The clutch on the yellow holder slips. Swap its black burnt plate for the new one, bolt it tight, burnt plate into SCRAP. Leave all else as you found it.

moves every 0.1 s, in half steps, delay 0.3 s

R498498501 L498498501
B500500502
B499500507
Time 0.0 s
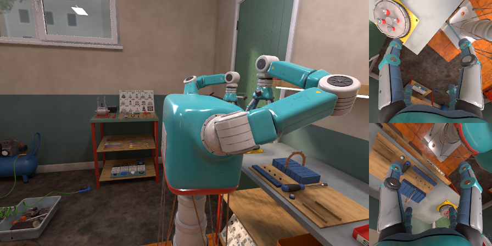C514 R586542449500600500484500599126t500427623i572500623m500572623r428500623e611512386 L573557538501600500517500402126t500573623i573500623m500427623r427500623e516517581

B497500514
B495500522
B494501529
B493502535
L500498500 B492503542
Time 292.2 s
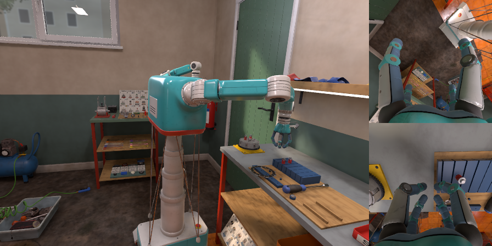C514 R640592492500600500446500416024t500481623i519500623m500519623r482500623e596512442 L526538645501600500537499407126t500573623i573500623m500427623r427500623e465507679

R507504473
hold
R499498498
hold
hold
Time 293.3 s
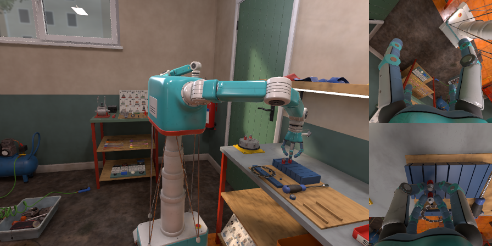C514 R643600481500600500446500416024t500481623i519500623m500519623r482500623e594516438 L526538645501600500537499407126t500573623i573500623m500427623r427500623e465507679

hold
hold
hold
Rt500505500i494500500m500495500r504500500
R498498501
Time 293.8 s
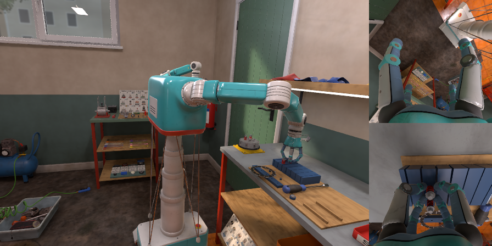C514 R643604481500600500446500416024t500481623i519500623m500519623r482500623e594518439 L526538646501600500537499407126t500573623i573500623m500427623r427500623e465507679

Rt500505500r504500500
Rt500503499i495500498m500496499r504500499
Rt500506497i491500495m500491496r509500496
Rt500502499i497500498m500498499r502500499
Rt500504498i493500497m500494497r506500497
Rt500505498i492500497m500494497r507500497
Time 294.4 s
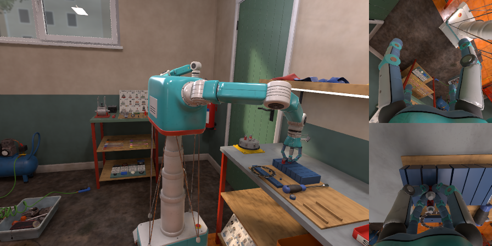C514 R643604481500600500446500416012t500487623i512500623m500513622r487500623e594518439 L526538646501600500537499407126t500573623i573500623m500427623r427500623e465507679

hold
hold
R499484498
R498470501
R496460507
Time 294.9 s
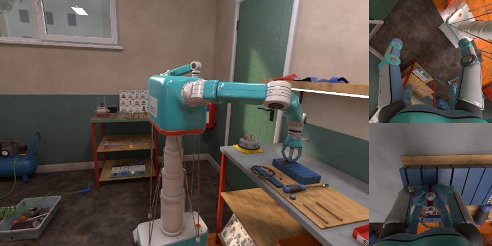C514 R643604481500600500446500416011t500488622i511500623m500512622r487500622e594518439 L526538646501600500537499407126t500573623i573500623m500427623r427500623e465507679

R494456516
R488456531
R484460546
R478468562
R473474574
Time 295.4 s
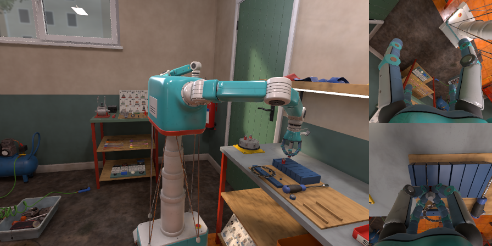C514 R642593486500600500446500416011t500488622i511500623m500512622r487500622e594513438 L526538645501600500537499407126t500573623i573500623m500427623r427500623e465507679

R471484581e518490547
R472490583
R470492585
R470496584
R469496586
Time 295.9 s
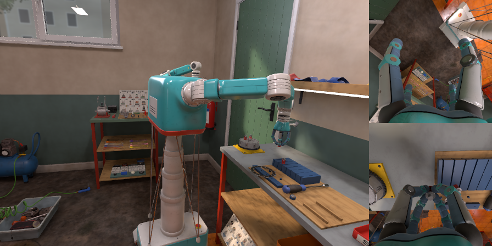C514 R635589505500600500446500416011t500488622i511500623m500512622r487500622e598511449 L526538646501600500537499407126t500573623i573500623m500427623r427500623e465508679

R469496586
R471496587
R470496585
R469498582
R472500577
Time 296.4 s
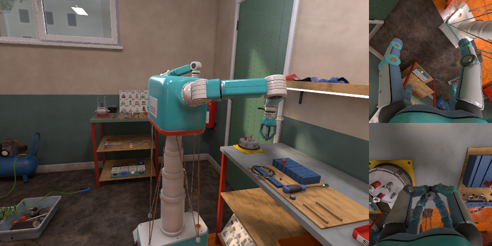C514 R627589532500600500446500416011t500488622i511500623m500512622r487500622e602512466 L526538646501600500537499407126t500573623i573500623m500427623r427500623e465508679

R476502567
R480506554
R487512535
R492514521e497504526
R494512508e498502515
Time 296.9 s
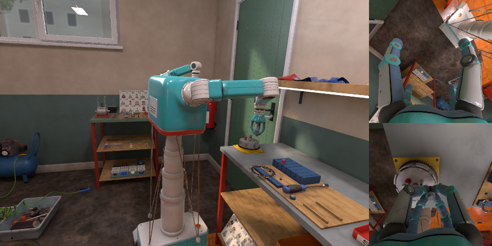C514 R621590549500600500446500416011t500488622i511500623m500512622r487500622e602515483 L526538646501600500537499407126t500573623i573500623m500427623r427500623e465508679

R499508502
R498506501
hold
hold
hold
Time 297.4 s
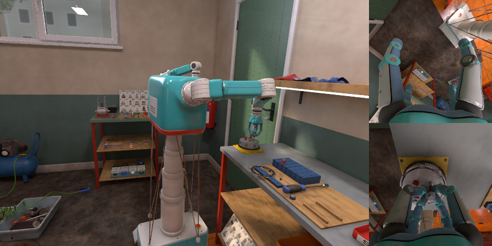C514 R620594552500600500445500416011t500488622i511500623m500512622r487500622e601516487 L526538645501600500537499407126t500573623i573500623m500427623r427500623e465507679

R499498498
R501502498
R499504498
R498504501
R498504501
hold
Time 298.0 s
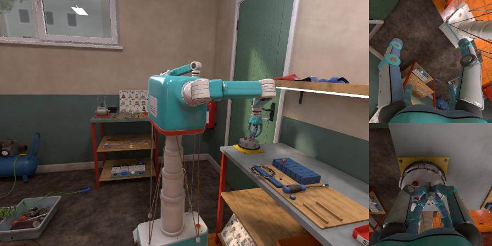C514 R620595552500600500446500416011t500488622i511500623m500512622r487500622e601517487 L526538646501600500537499407126t500573623i573500623m500427623r427500623e465507679

R499500498
hold
hold
hold
R498500501
